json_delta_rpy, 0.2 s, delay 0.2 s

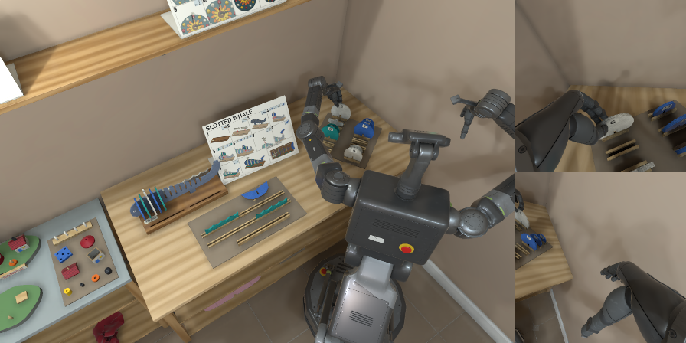R 409 -157 397, 0 0 -100, 100 0 0, 96, tips 15 -12 123, 21 106 124, 4 106 125, -13 107 122, -28 104 102. L 716 349 104, -4 -40 -92, -100 9 0, 1, tips 15 -37 124, 24 -54 125, 6 -54 125, -9 -40 61, -21 -40 55. Base. Camera -738 172 1360, 56 26 -79, 37 -93 -4

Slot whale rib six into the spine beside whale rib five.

{"left": {"position": {"x": -4.5, "y": 2.4, "z": 46.0}, "rotation": {"roll": 0.0, "pitch": 0.0, "yaw": 0.5}, "grip": 0.00, "ring": {"ring_x": 0.9, "ring_y": -1.0, "ring_z": -1.4}, "little": {"little_x": 0.0, "little_y": -0.5, "little_z": -1.2}}}
